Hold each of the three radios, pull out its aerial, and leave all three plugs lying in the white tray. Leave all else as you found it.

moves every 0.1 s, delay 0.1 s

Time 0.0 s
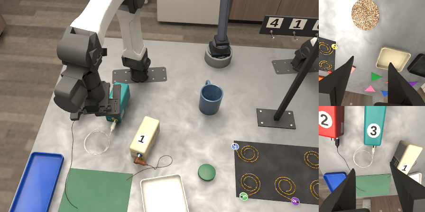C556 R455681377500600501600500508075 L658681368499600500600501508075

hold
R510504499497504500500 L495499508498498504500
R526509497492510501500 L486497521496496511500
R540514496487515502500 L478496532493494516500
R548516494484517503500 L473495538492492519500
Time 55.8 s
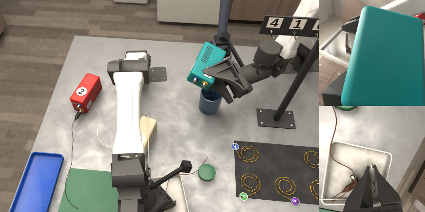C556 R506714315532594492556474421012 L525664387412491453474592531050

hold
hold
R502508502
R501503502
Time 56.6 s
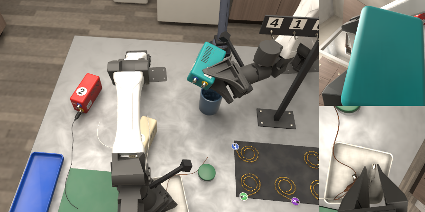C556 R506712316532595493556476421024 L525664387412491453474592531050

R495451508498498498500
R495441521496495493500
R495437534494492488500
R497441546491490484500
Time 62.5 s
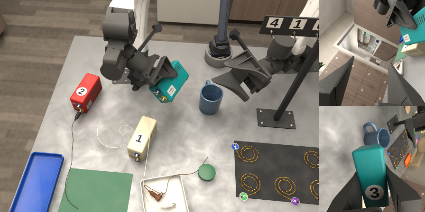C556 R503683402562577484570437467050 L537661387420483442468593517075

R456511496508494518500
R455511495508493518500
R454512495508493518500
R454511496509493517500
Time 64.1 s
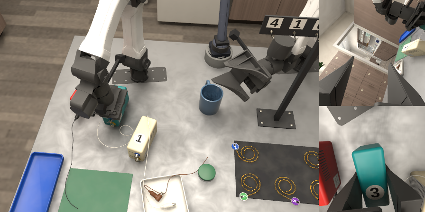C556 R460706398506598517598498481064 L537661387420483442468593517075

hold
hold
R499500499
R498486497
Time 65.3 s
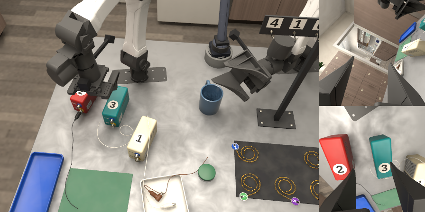C556 R451688402505600494597494478075 L537661387420483442468593517075

R482498529480503503500
R484500529480503504500
R485502529479503506500
R488505529479504507500
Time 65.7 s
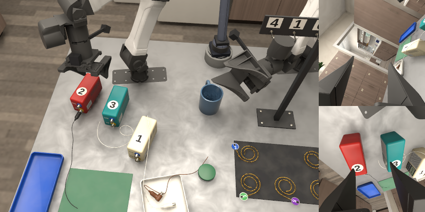C556 R445687410501597474597492476075 L537661387420483442468593517075

R491509528480504508500
R494513526481504509500
R497515524481504510500
R500518520482505510500
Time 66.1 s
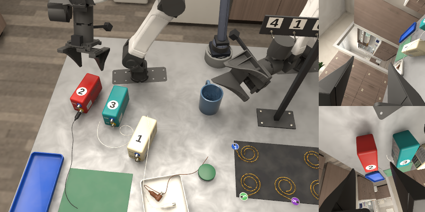C556 R441691421488586450596497472075 L537661387420483442468593517075

R502519516483506509500
R503515510488504506500
R502508504493502503500
hold
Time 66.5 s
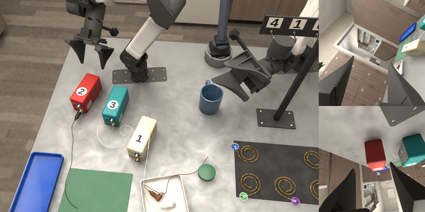C556 R441695426478576438595501468075 L537661387420483442468593517075

hold
R503506493504501496500
R503511487509501494500
R502517482512501494500
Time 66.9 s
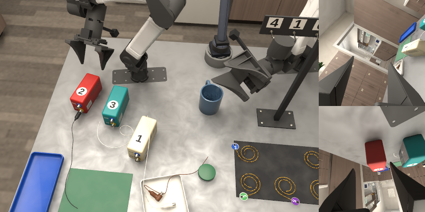C556 R441696425480578440594500467075 L537661387420483442468593517075

R499522479512501496500
R497529477
R495532477
R495529482
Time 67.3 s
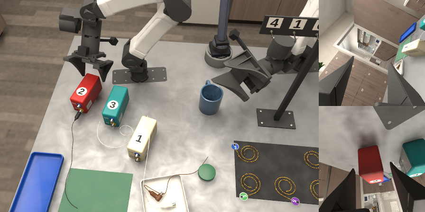C556 R440706417483585451594500467075 L537661387420483442468593517075

R496521487
R498513493
R500508497501500499460
R501506499501500499460
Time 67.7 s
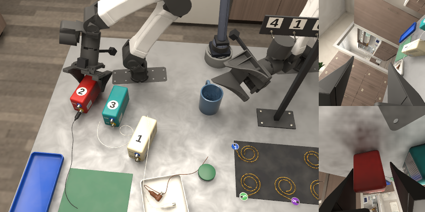C556 R438710413482585450594500467071 L537661387420483442468593517075

R501505499501500499460
R503505499500500498460
R503505499500500498490
R503505499500500498490
R503505499500500498490
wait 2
R504487499
R505469497500501497500
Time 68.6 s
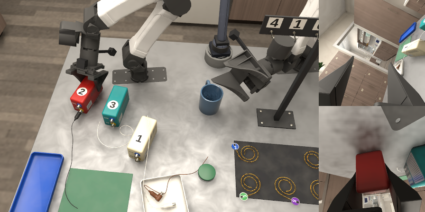C556 R438710413482585451594501466050 L537661387420483442468593517075

R506449490500502496500
R502436479498503498500
R507436466495504498500 L498497499498499500500
R519442458492505495500
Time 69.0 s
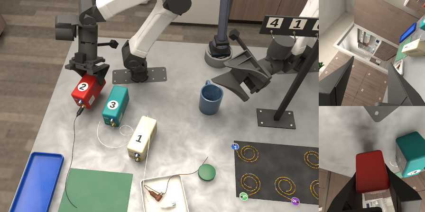C556 R442700412488588454593494464050 L537661387420483442468593517075

R534452454490504491500
R545459455488503489500
R553465458486500486500
R559468462484499485500
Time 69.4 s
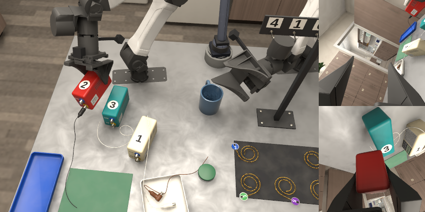C556 R452685399494586449589482459050 L537661387420483442468593516075

R561471468484497482500
R562473473484495481500
R561475479485493480500
R561477484486492479500
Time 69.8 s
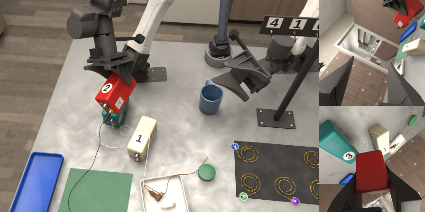C556 R472678390512579440583459462050 L537661387420483442468593516075

R559478490488491477500
R557477493490491477500
R555475496491490477500
R554473499491488477500
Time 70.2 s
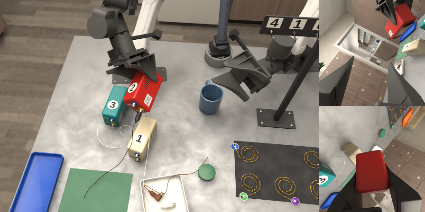C556 R493672388537567436570434473050 L537661387420483442468593516075

R552471501492487476500
R551468504493487476500
R548465506494486477500
R546462508495485477500
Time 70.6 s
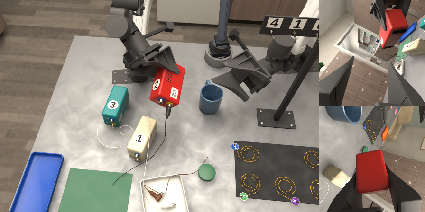C556 R508667389557555439556420480050 L537661387420483442468593516075

R544460509495485476500
R542460509495486477500
R530468507494489483500
R518475505
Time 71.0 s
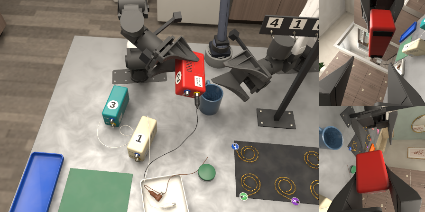C556 R523658392578538450536408485050 L537661387420483442468593516075

hold
hold
hold
hold
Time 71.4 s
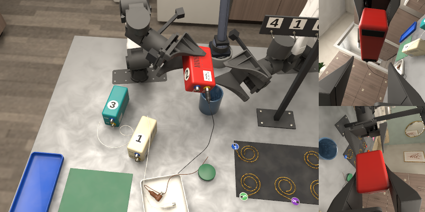C556 R525656393580535452532407485050 L537661387420483442468593516075

hold
hold
hold
hold
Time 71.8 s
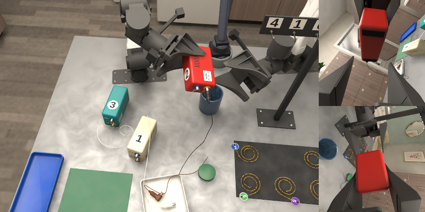C556 R525656393580535452532407485050 L537661387420483442468593516075

hold
hold
hold
L489494492506497502500
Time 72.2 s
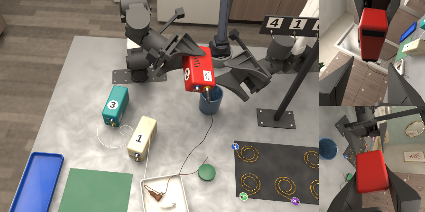C556 R525656393580535452532407485050 L537661387420483442468593516075

L478492484512495503500
L466490474512495503500
L460492468508496502500
L466496472504498500500
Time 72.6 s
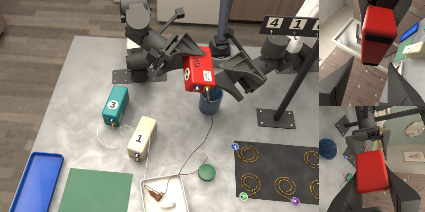C556 R525656393580535452532407485050 L531658383423486437465591523075

L476499481
L486500490
L491501494502500500460
L495501495501500500460
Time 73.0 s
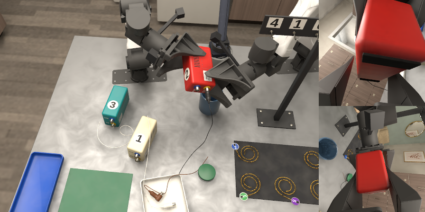C556 R525656393580535452532407485050 L523657376424487436464590525075

L496502497501500500460
L497501498501500500460
L497501497501499500490
L497502498501500500490
L497502497501500500490
hold
L497501498
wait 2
R503491500496498498500 L499487499499500504500
R501495500498499499525 L501474500497500508500
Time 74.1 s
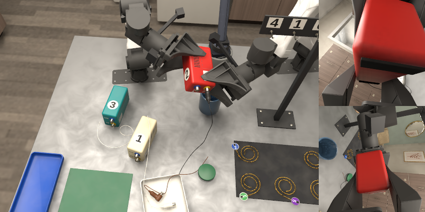C556 R525657393580536452533407485050 L522656375424487436464590525050

R501496500 L501472500497500509500
L501472500
hold
R499496502 L501472501496500509500
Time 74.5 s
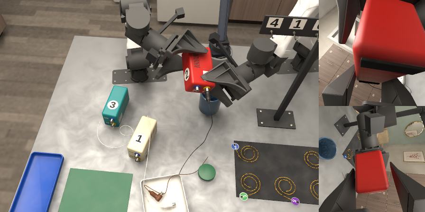C556 R525656393580535452532407485075 L522657375424488436464590525050

R489492508 L501470501
R476488516499499500500
R466483521
R466480523 L502471501495500509500
